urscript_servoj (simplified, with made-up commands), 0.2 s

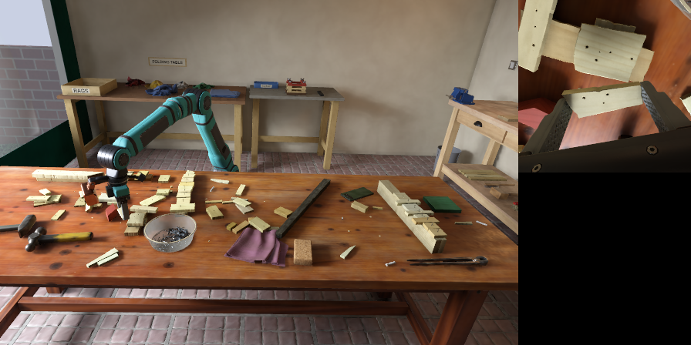R joints 22 25 79 0 76 34, 835 -319 848, 0 0 -100, 84 55 0, 80. Base. Camera 1891 183 1543, -90 1 -44, 0 100 4
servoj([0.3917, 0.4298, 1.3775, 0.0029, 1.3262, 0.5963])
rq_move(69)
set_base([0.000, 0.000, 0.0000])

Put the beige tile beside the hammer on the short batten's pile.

servoj([0.3733, 0.4122, 1.4039, 0.0024, 1.3182, 0.8766])
rq_move(91)
set_base([0.000, 0.000, -0.0001])
